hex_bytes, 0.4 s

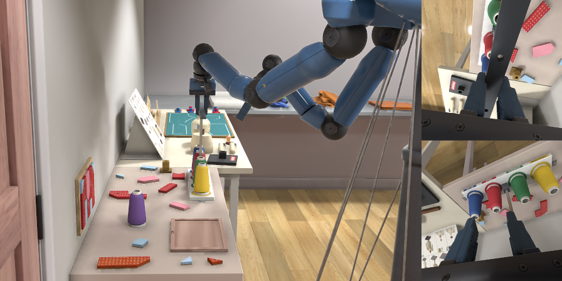R 126 371 1989, -47 88 9, -18 0 -98, 45. L -26 354 1964, -2 97 26, -100 0 -6, 21. Base. Camera 646, 1 23 97, 100 -2 0

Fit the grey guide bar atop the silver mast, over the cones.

8008008008008008008678338008AB800800800FFF800800800
